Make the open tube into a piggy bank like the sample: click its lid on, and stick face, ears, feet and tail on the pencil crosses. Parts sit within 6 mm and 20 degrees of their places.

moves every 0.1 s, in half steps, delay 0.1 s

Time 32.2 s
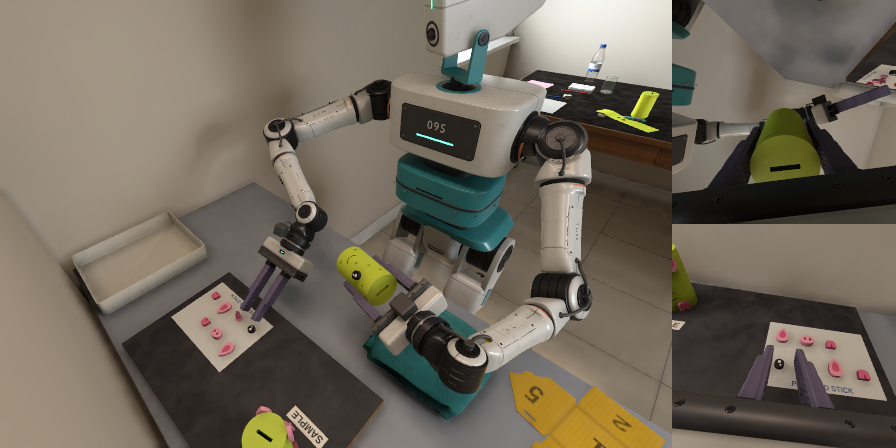C538 R445661371445557439426500567032e458601480 L510630374449514585423537448069e605635358

R495518489
R492528486e507508485
R492532486e508510484
R495528489e507504485
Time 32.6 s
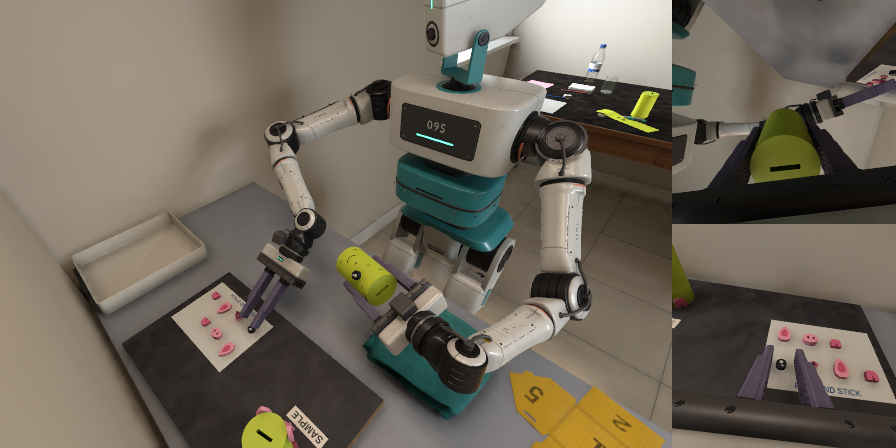C538 R444666369445557439426500567032e459603478 L510630374449514585423537448069e605635358

R499522496500500500481e504494485
R500512500e500490493
R500504500e499494498
Re500498500
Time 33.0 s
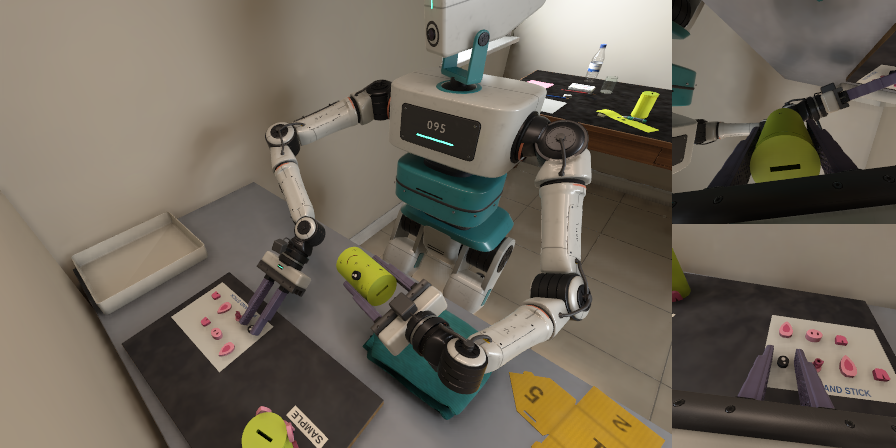C538 R443670368445557439426500567032e460603475 L510631374449514585423537448069e605635358

R500500500
hold
R500498500
R500486500
R500470500
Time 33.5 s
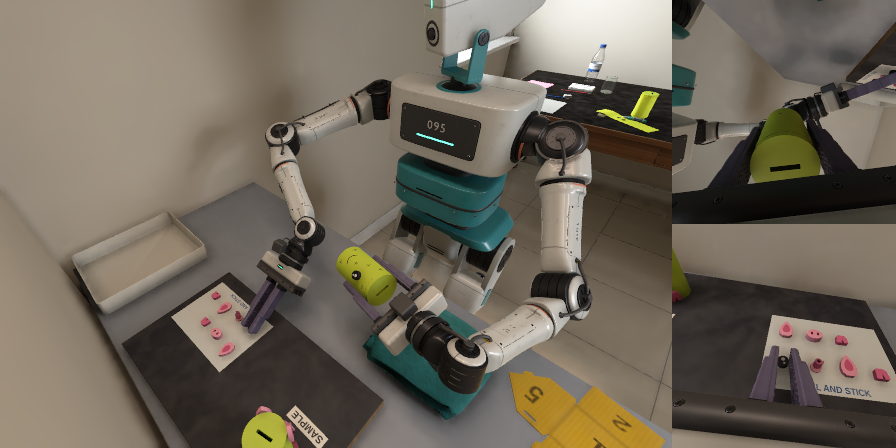C538 R443670368445557439426500567017e460602475 L510630374449514585423537448069e605635358

R509448499498494501500
R520428493497488500500e488458514
R539410486497478500500e485444521
R559398480497468500500e488442521
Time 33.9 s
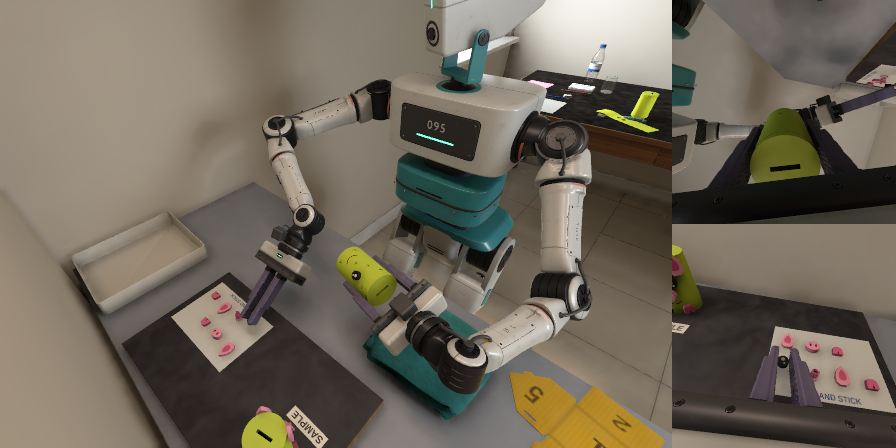C538 R445659367448556436423501564017e458596477 L510630374449514585423537448069e605635358

R568392475496462501500e489440523
R571392476496462501500e494436522
R574392476496460501500e496436522
R576392480496458501500e501436519
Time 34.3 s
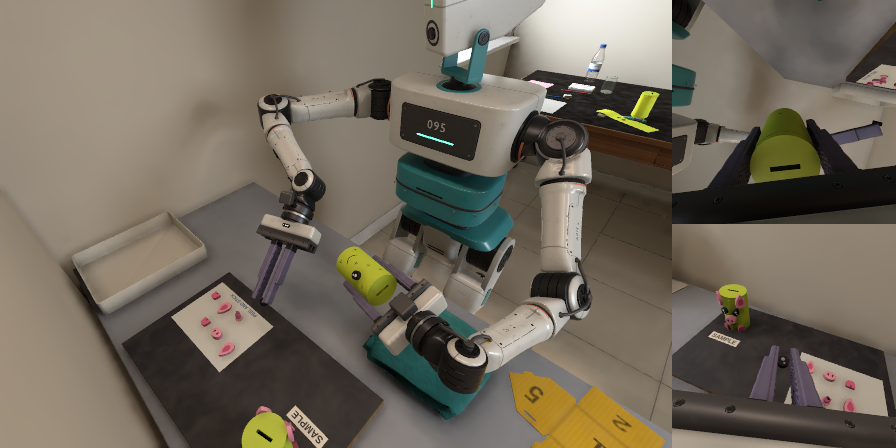C538 R460636362466554423409501541017e456583482 L510630374449514585423537448069e605635358

R584402486494456499500e504438519
R594414494494452499500
R601434504493448500500
R605454513493446500500
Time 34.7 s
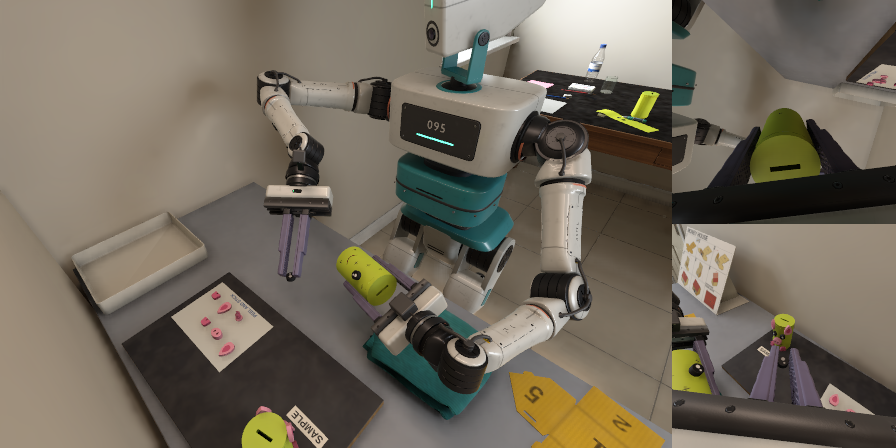C538 R478614359493551414400502509017e457569486 L510630374449514585423537448069e605635358

R603470520496446501500
R597480522496450501500
R590490522493454500500e490540497
R584500524494458499500e486568491
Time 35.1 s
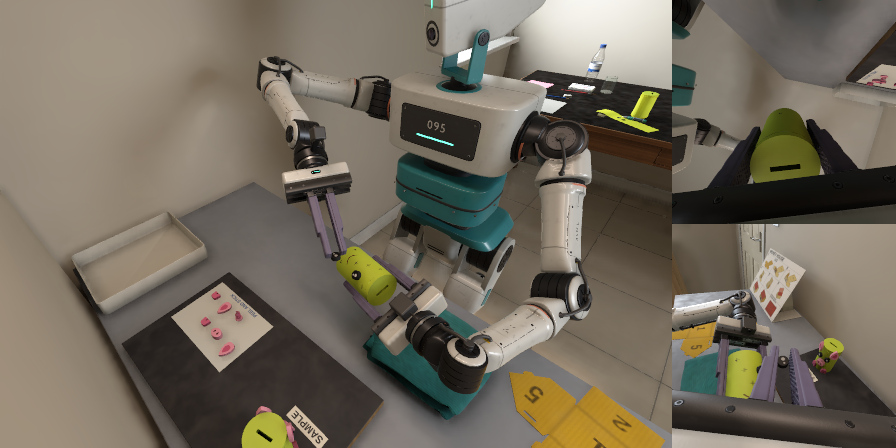C538 R501606362527547416405501470017e458564489 L510630374449514585423537448069e605635358

R562508517497468500500e489560491
R532520507498484501500
R511520502498494501500
R503510500
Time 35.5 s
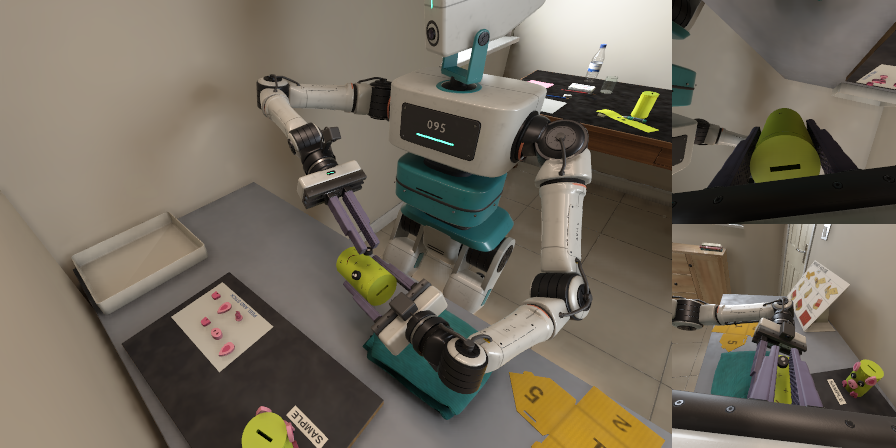C538 R513606365545545423414500450017e455574487 L510630374449514585423537448069e605635358

hold
hold
R500504500502500499509
R497512500502500496500
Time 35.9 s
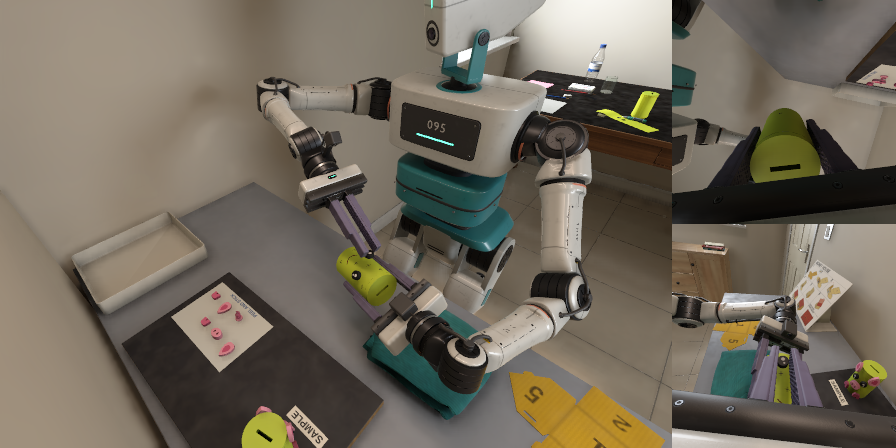C538 R514609365546545423414499449017e455576487 L510630374449514585423537448069e605635358

R496520501504500495500
R496526501504500495500
R496524501502500496500
R497520500500500497509
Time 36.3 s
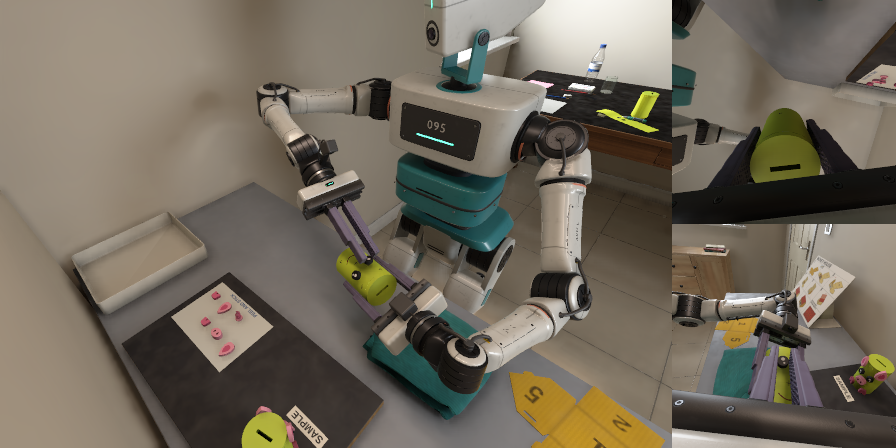C538 R513613365548545424414504448017e455579487 L510630374449514585423537448069e605635358

R500516497
R502510499500500500509
R502506499501500502509
hold
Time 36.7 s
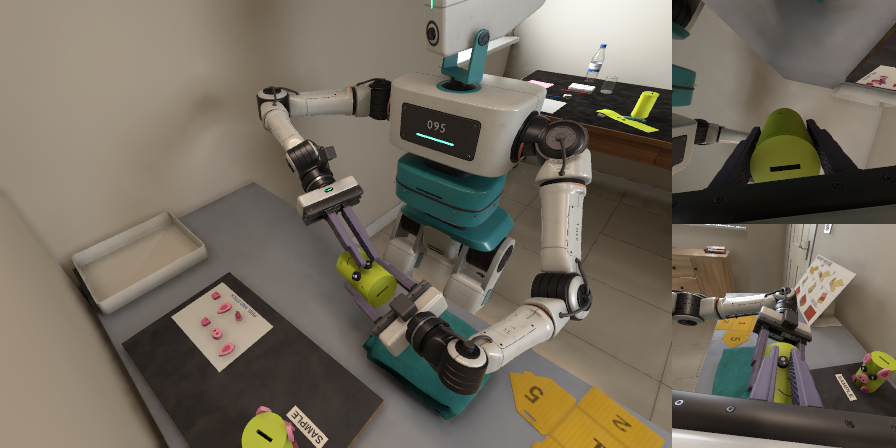C538 R513615365548544424414504449017e455581487 L510631374449514585423537448069e605635358

R500504500
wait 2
R500504500500500500510
R500504500500500500505
hold
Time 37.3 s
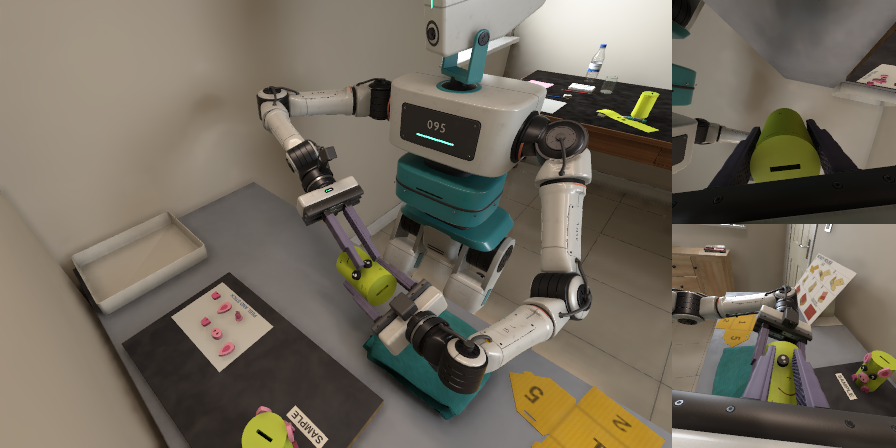C538 R513616365548544424414504448027e455581487 L510630374449514585423537448069e605635358

hold
hold
hold
R500496500
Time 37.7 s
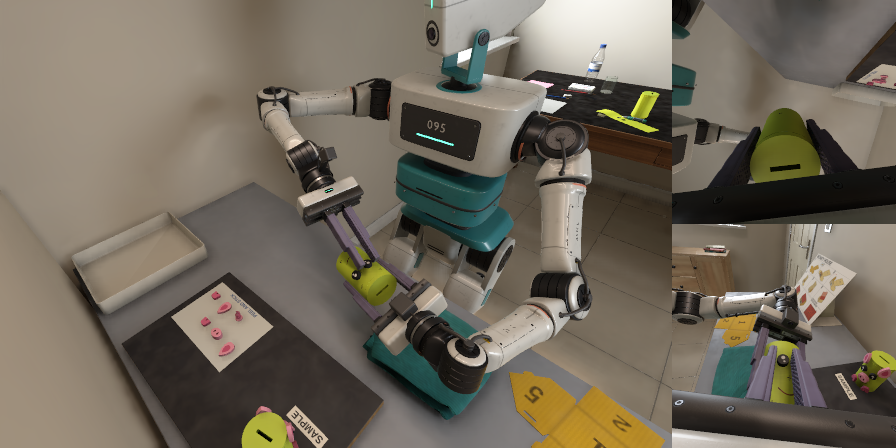C538 R513616365548544424414504448022e455581487 L510630374449514585423537448069e605635358

R496486505
R490472510
R471462511501508502500
R447462506503518500500
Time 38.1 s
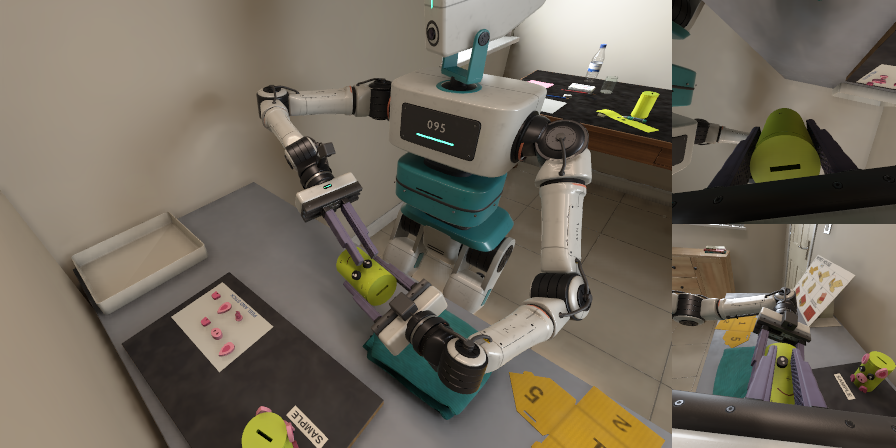C538 R512613366548544424414504449022e455581488 L510630374449514585423537448069e605635358

R413484489503534500500
R385512474506546501500
R376526471506552501500 L500500500496500505500
R377530473504552502522 L500500500493502510500
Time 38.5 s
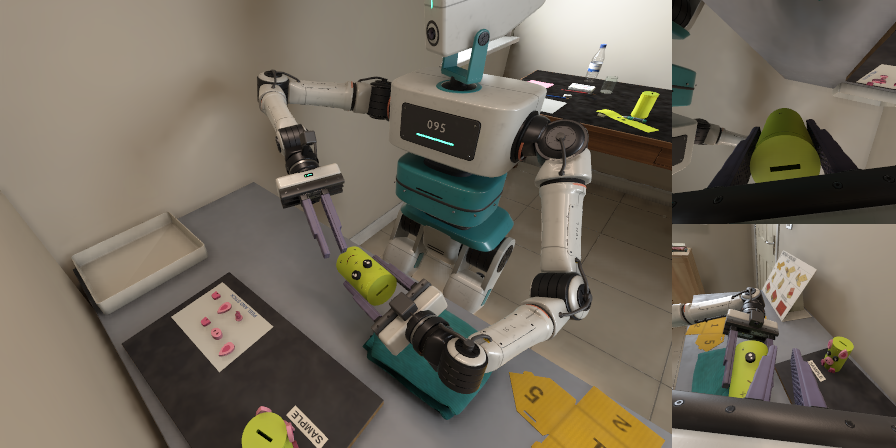C538 R494610365528547416405505470022e455571493 L510630374449514585423537448069e605635358

R379542479504552502500 L499500498488504518500
R377558487506554501500 L496500498484504526500
R382572496506552501500e492560486 L497500500482506530500
R393584505504548502500e496560484 L500500500482506530500
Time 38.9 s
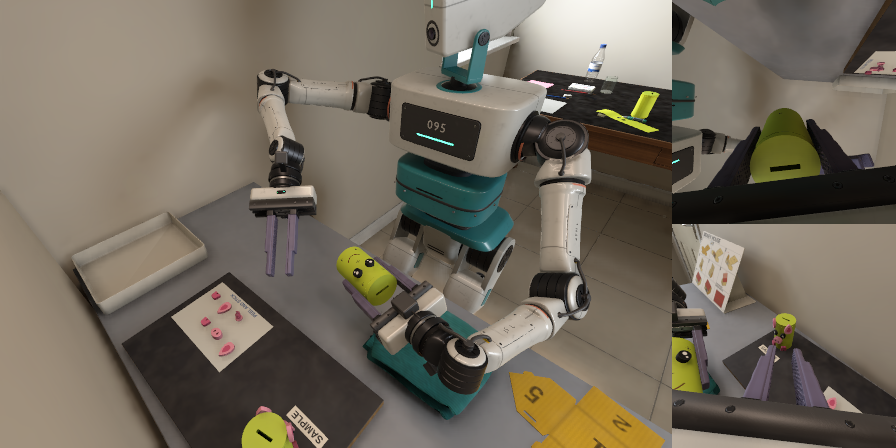C538 R471617361498550413400504504025e455573491 L510630374449514585419525447069e604635359

R403594513504544502500e497568485 L499498498486504522500
R410598518503540500500e501568484 L499500498491502514500e498496501
R414598520503540500500e504560482
R418596520504538502500e508556477
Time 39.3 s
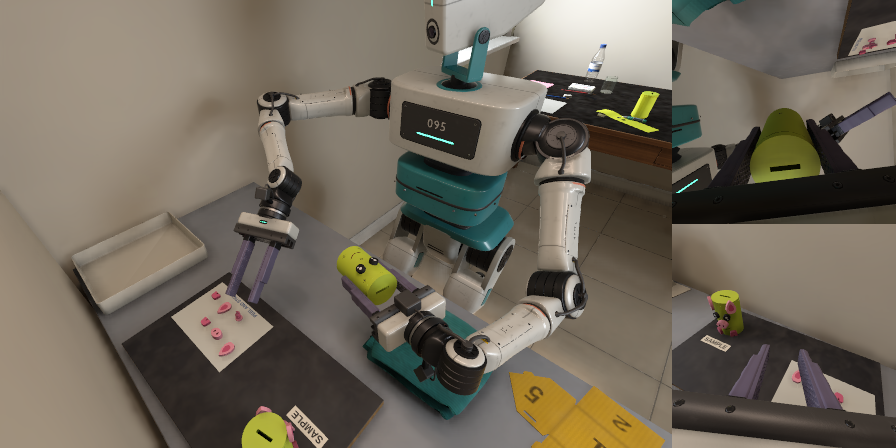C538 R445639363466553422409503541044e455587488 L509630373450514585414501449069e603634359

R428582517504532502500
R442566515501528502500
R459548512501520502500
R474530509501512502500
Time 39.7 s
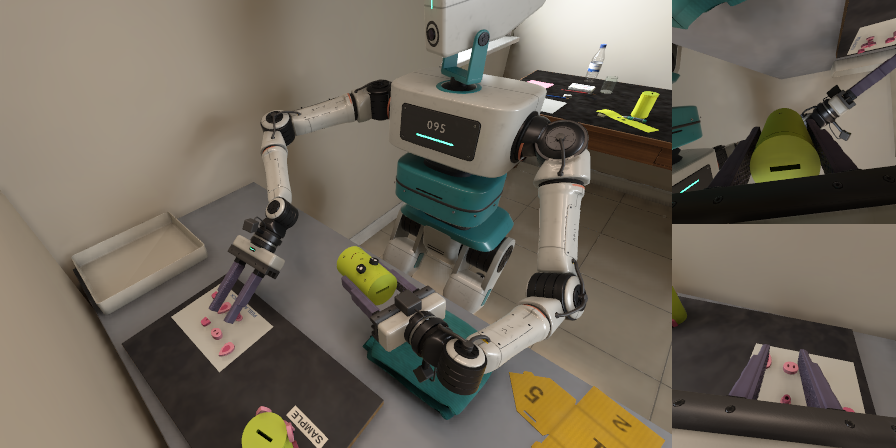C538 R429657367447554434422501563044e457598483 L509630373449514585414500449069e603635359

R488514504
R496504501500502500500
hold
hold
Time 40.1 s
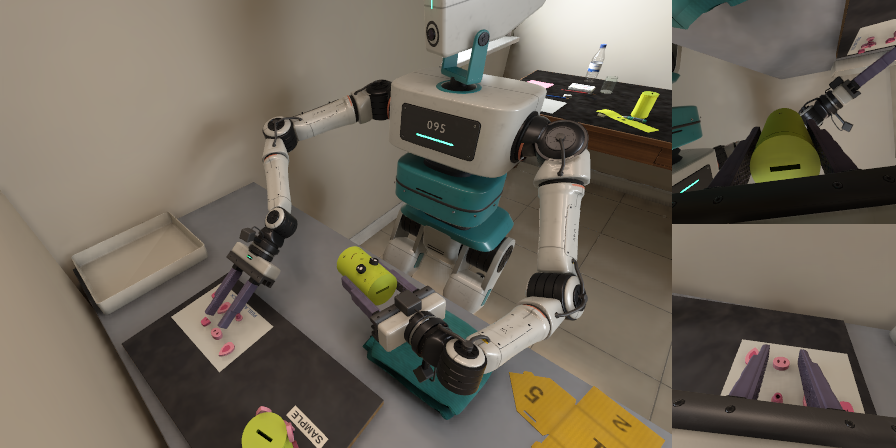C538 R426661368443554438426500567044e457601481 L509630373449514585414501449069e603635359

R496508495
R492518489
R489526485
R491530487
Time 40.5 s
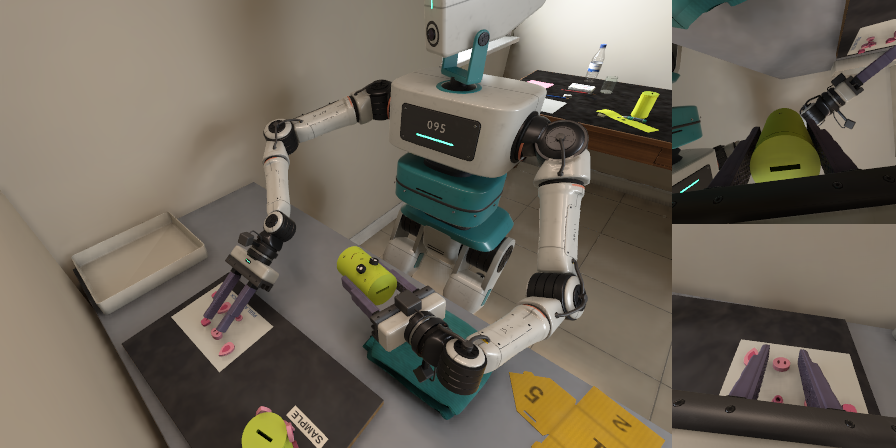C538 R424664367443554438426500567044e458602480 L509630373449514585414501449069e603635359

R494528492e507508485
R498522497500500500497e505504489
R500510500e502504496
Re500502500
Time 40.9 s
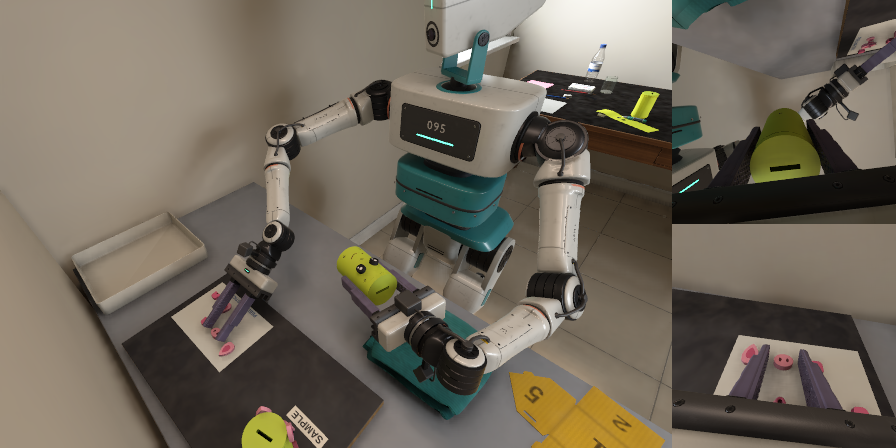C538 R423669365443554438426500567044e460604477 L509630373449514585414501449069e603635359

R500500500500500500496
hold
R500500500500500500497
hold
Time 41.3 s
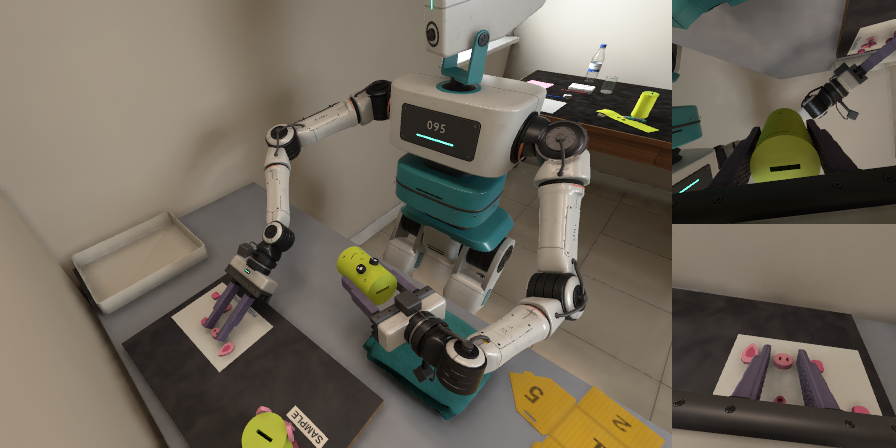C538 R423669365443554438426500567037e460604477 L509630373449514585414501449069e603635359

R500500500500500500497
hold
R500500500500500500497
hold
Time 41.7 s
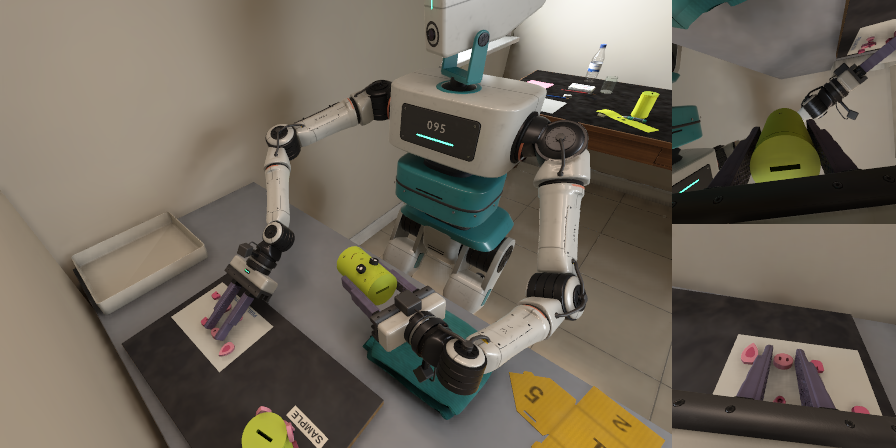C538 R423669365443554438426500567031e460605477 L509630373449514585414501449069e603635359

R500500500500500500497
hold
hold
R500498500
R500486500500500500497
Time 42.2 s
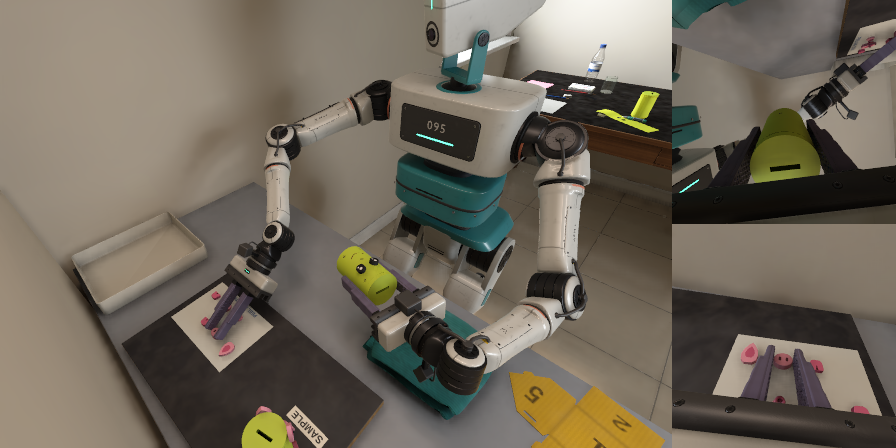C538 R423669365443554438426500567029e460605477 L509630373449514585414501449069e603635359

R503470500500498500496
R510448500500496500500
R521434495500490500500
R545420490497480500500
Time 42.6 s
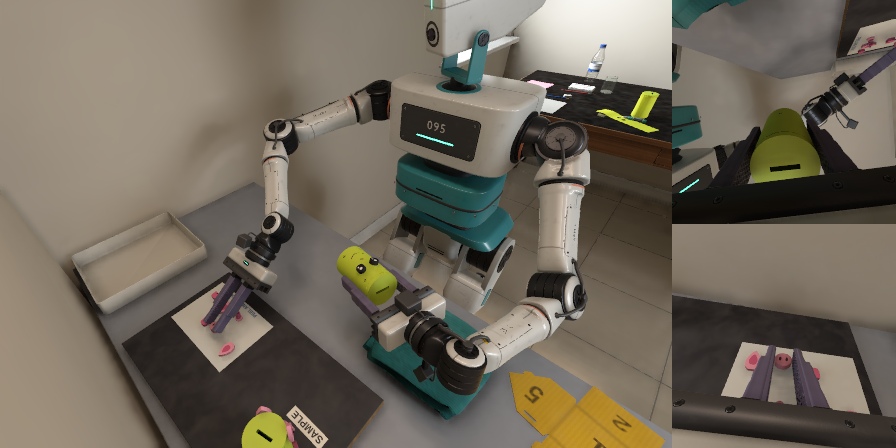C538 R425661365445554436424500565026e458601478 L509630373449514585414501449069e603635359

R565410488497472500500e485448531
R574406486497468500500e487438527
R578406486496466501500e490442524
R581406486496464501500e496444525
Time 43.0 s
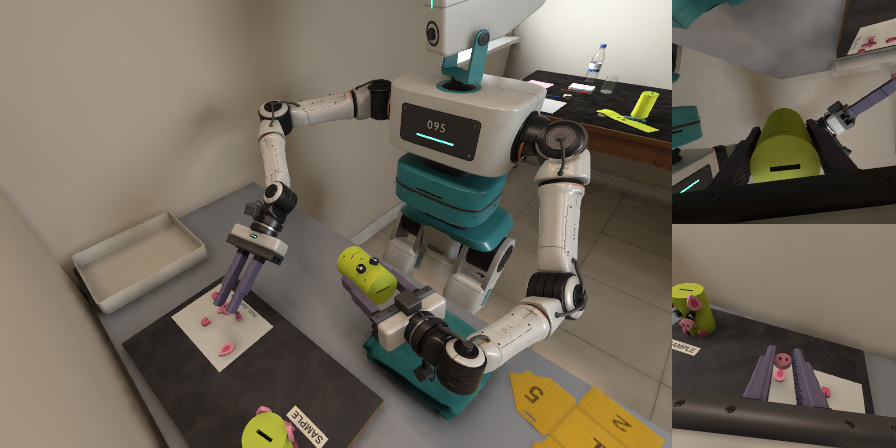C538 R439641362460552425412501548026e455590484 L509631374449514585414501449069e603635359

R581404486496464498500e498438521
R586410490496462498500e501440519
R594414494496460501500e504440519
R604426504496456501500e505444521
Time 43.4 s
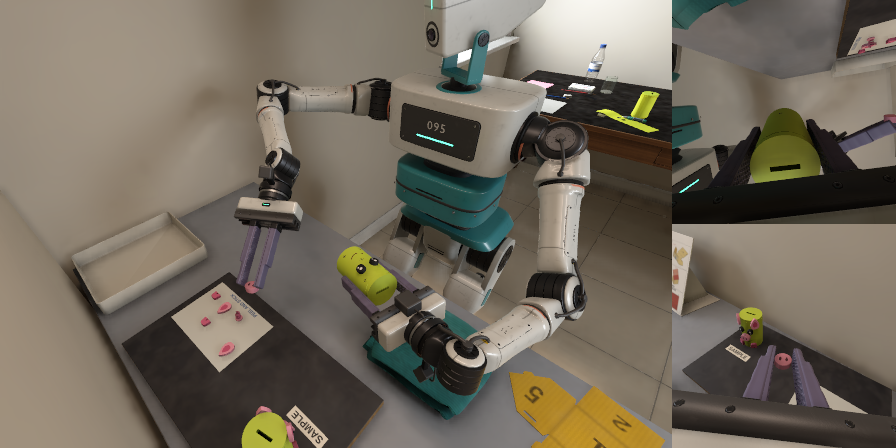C538 R458621359483549415402503521026e455577489 L509630373449514585414501449069e603635359

R611440514494454499500e508446521
R611456521494454499500
R610470527494454499500
R613482530494454499500
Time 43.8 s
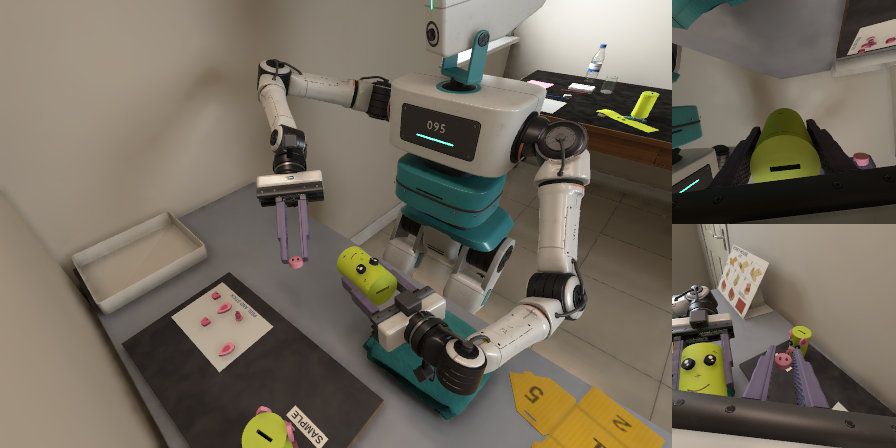C538 R482608362513546412401502487026e456566494 L509630373449514585414501449069e603635359

R615488533494452499500
R605494533494456499500
R587502529496462501500
R557512518497476500500
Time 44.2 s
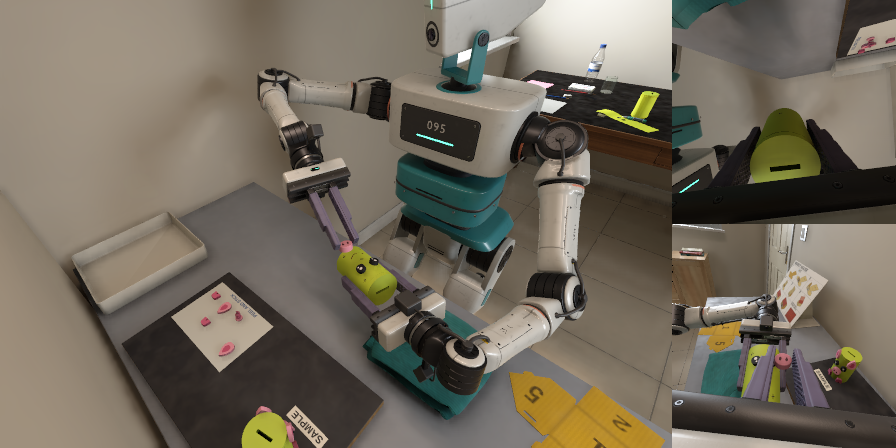C538 R505606369541542419410501456026e455572495 L509630373449514585414501449069e603635359

R526520506499490498500
R508518501500496500500
hold
hold
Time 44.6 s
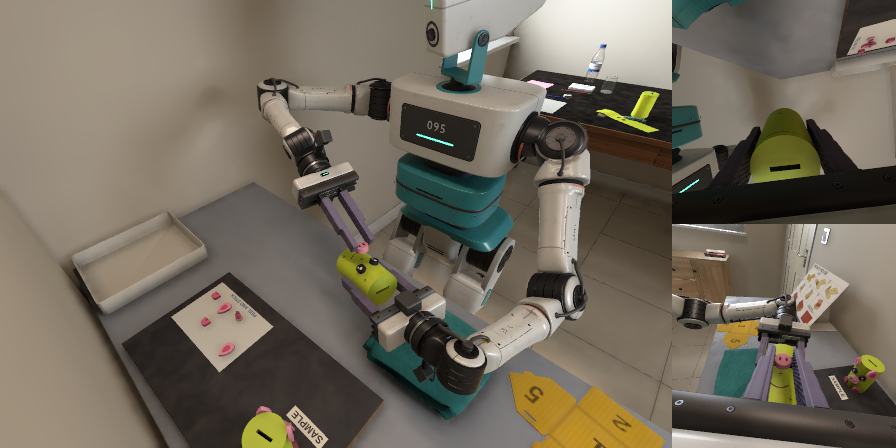C538 R511609371547542422414501449026e454578494 L509630373449514585414501449069e603635359

R498510501
R498522501
R498526501
R498524501
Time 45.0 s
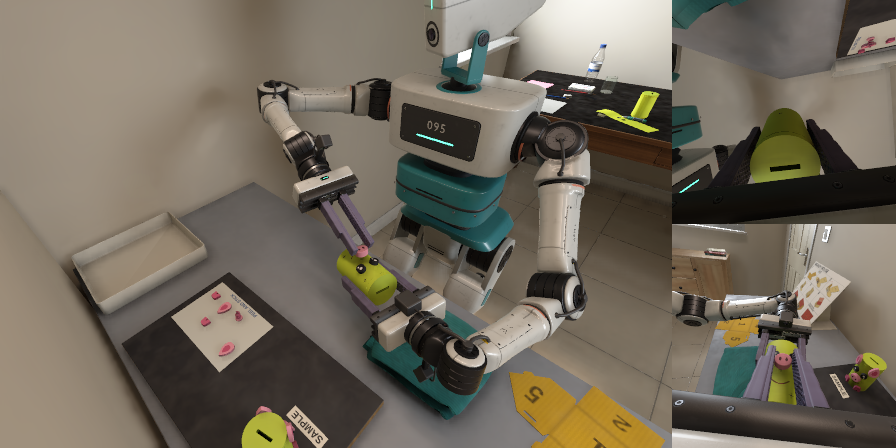C538 R511612371547542422414501449026e454579494 L509630373449514585414501449069e603635359

R500520500
R502516499
hold
hold
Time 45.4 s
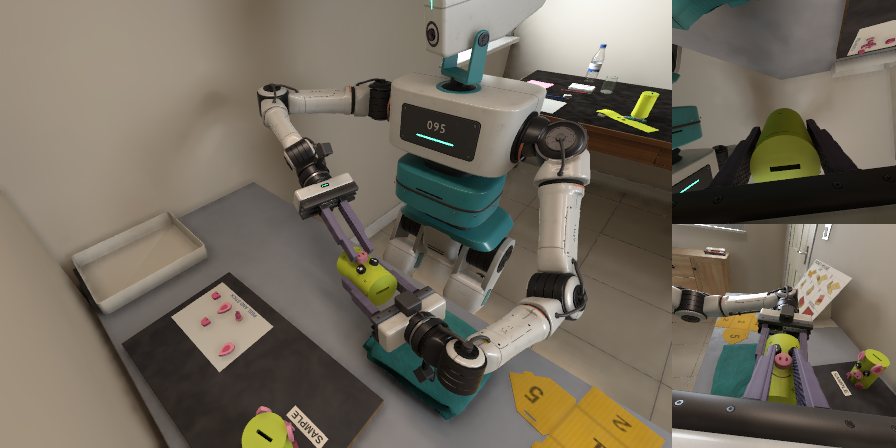C538 R511616371547541422414501449026e454582494 L509631373449515585414501449069e603635359

hold
R500504500500500500510
hold
hold
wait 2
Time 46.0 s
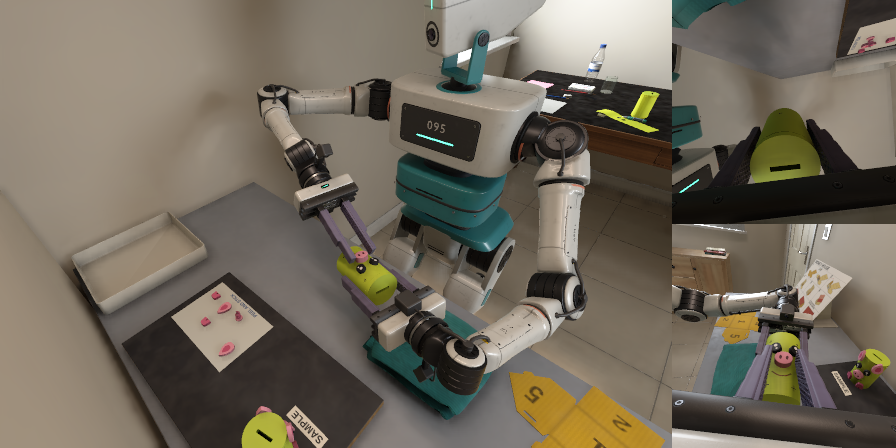C538 R511616371547541422414501449036e454582494 L509630373449514585414500449069e603635359

R500500500
R500492503
R496480508
R481468511502506499500
R459460515503512500500
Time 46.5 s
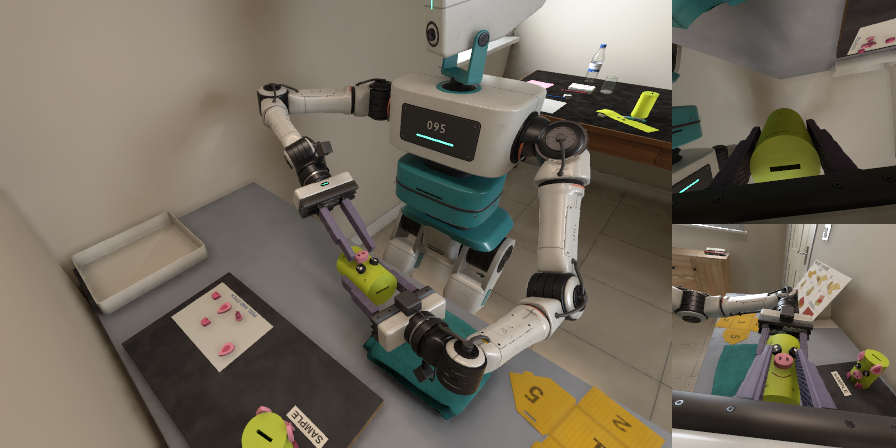C538 R510614371547541422414501449036e454581495 L509630373449514585414500449069e603635359

R433470509503524500500e504452536
R407498498506538501500
R394516490507544500500 L500500500500500503500
R397524490507544500500 L499500498497500507500
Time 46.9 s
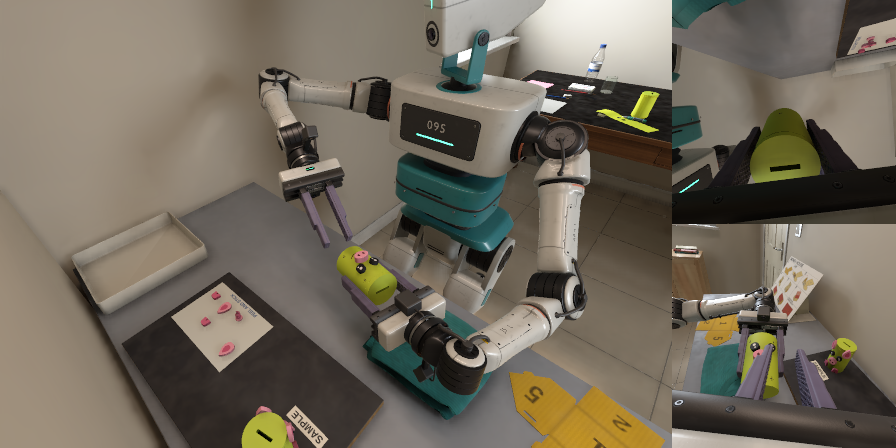C538 R496609373532544416406502465036e455571502 L509630373449514585414500449069e603635359

R402526494507542500504 L497500500494502509500
R396536499507546500500 L498500501489502515500
R383552505507552500500 L497498500485504523500
R384566514506550498500 L498498497480506534500
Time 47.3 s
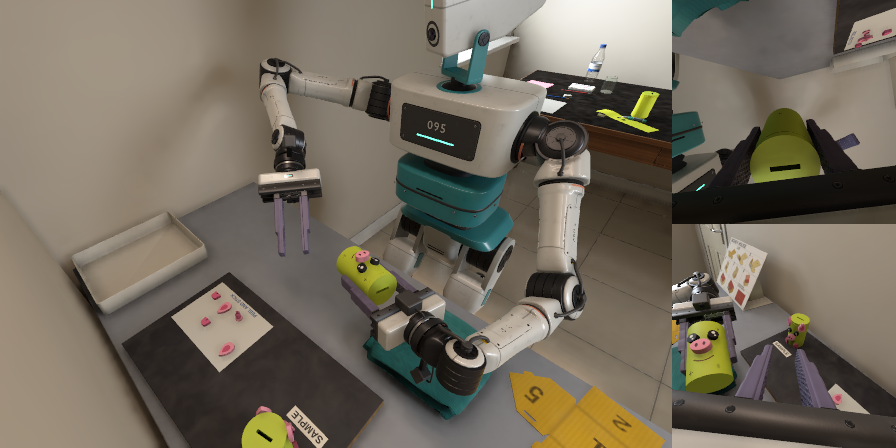C538 R474616372503549413400503498036e455569503 L509630373449514585414491450069e603636359

R394580520504548499500 L496498498474508543500
R404590527506544501500e495554496 L497498500471508545500
R412594531506540501500e497548492 L497498500471506545500e490508510
R417596532506540501500e500550490 L499498498475506540500e494508509
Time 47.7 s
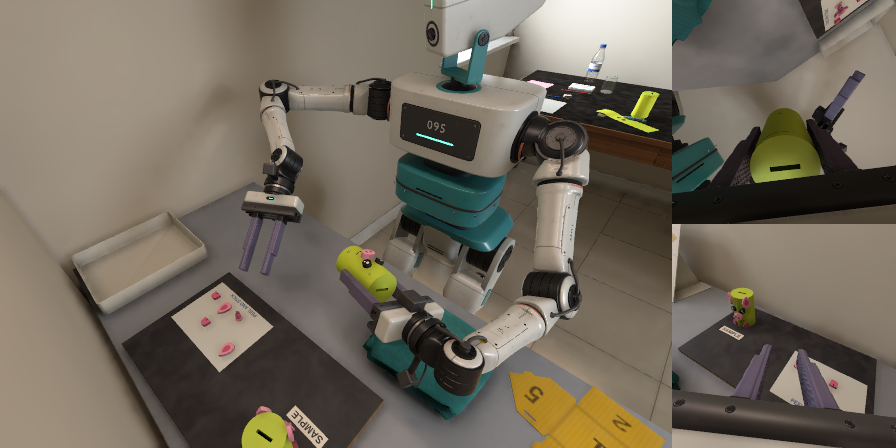C538 R450633377473553419406503533040e453582503 L508630373450514585419457459069e601635360

R420596533506538501500e501550484 L497500500482506533500
R429582531506534501500 L499498498488504524500
R441570528504528499500 L499498498492502516500
R458548518503520500500 L500498500494500509500
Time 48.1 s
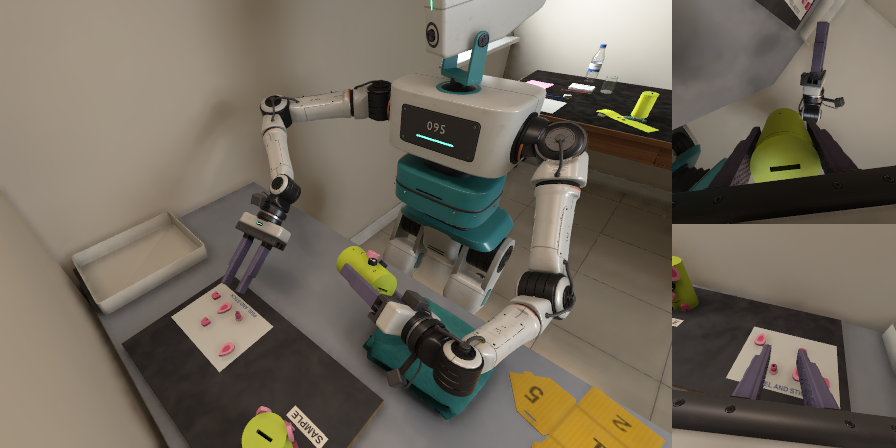C538 R434651383454555431417501556040e454593501 L508630373449514585431434470069e600637361

R474532511503514500500
R486516508
R494506502500502500500
hold
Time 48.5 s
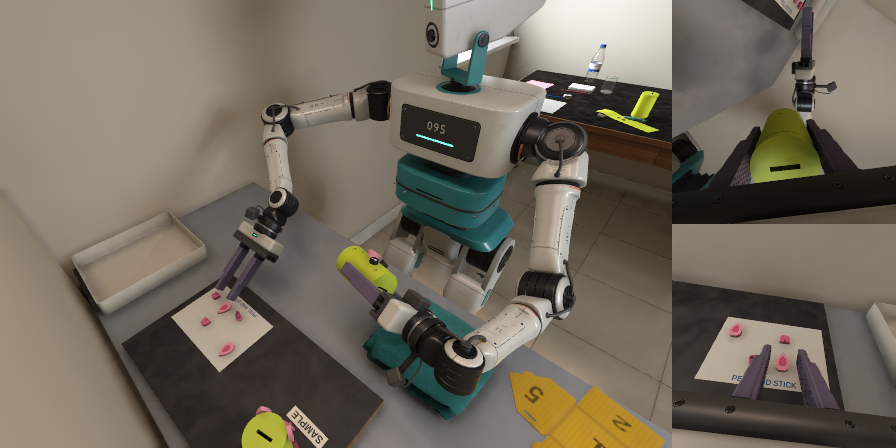C538 R426661387445557439426500567040e454597499 L508629373449514585435429472069e600637361

hold
hold
hold
R498510494
R493520490
